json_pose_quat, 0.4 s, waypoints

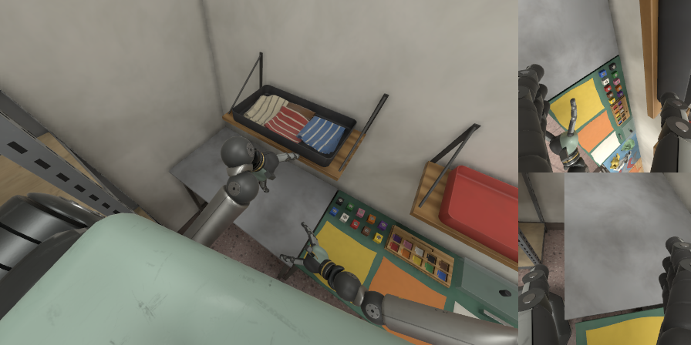R 367 -25 141, 43 73 -53, 90 -35 26, 126, tips 0 -76 145, 23 74 147, 0 74 146, -23 74 147. L 486 111 402, 52 -31 -80, 61 -51 60, 126, tips 0 76 145, 23 -74 147, 0 -74 147, -23 -74 147. Base. Head 23 54. Camera 121 27 913, 53 23 -81, 39 -92 0
{"right": {"position": [0.367, -0.025, 0.141], "rotation": [0.170, -0.685, -0.545, -0.453], "gripper": 0.126, "thumb": [0.000, -0.076, 0.145], "index": [0.023, 0.074, 0.147], "middle": [0.000, 0.074, 0.146], "ring": [-0.023, 0.074, 0.147]}, "left": {"position": [0.486, 0.111, 0.402], "rotation": [0.268, 0.853, 0.414, 0.172], "gripper": 0.126, "thumb": [0.000, 0.076, 0.145], "index": [0.023, -0.074, 0.147], "middle": [0.000, -0.074, 0.147], "ring": [-0.023, -0.074, 0.147]}, "base": [0.000, 0.000, 0.000], "head": [0.397, 0.950]}

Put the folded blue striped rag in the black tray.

{"left": {"position": [0.462, 0.113, 0.336], "rotation": [0.206, 0.895, 0.363, 0.155], "index": [0.023, -0.073, 0.146], "middle": [0.000, -0.073, 0.147]}, "head": [0.395, 0.948]}
